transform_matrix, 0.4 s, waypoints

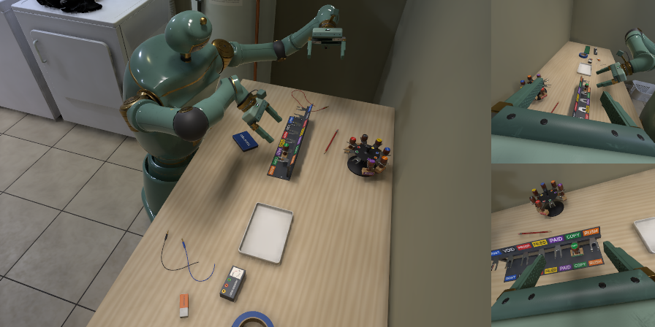R 521 8 160, 75 17 -64, 22 -97 0, 110. L 563 317 319, 36 -89 -30, -93 -35 -8, 110. Base. Camera 905 -855 933, -35 61 -71, 86 51 2
right matrix: 0.628 0.224 0.746 0.521 0.143 -0.975 0.172 0.008 0.765 -0.001 -0.644 0.160; gripper: 0.110
left matrix: 0.028 -0.934 0.357 0.563 -0.306 -0.348 -0.886 0.317 0.952 -0.085 -0.296 0.319; gripper: 0.110
base: 0.000 0.000 0.000

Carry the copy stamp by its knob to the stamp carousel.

right matrix: 0.628 0.223 0.746 0.520 0.143 -0.975 0.171 0.008 0.765 -0.001 -0.644 0.145
left matrix: 0.025 -0.934 0.357 0.563 -0.305 -0.347 -0.887 0.317 0.952 -0.086 -0.293 0.317
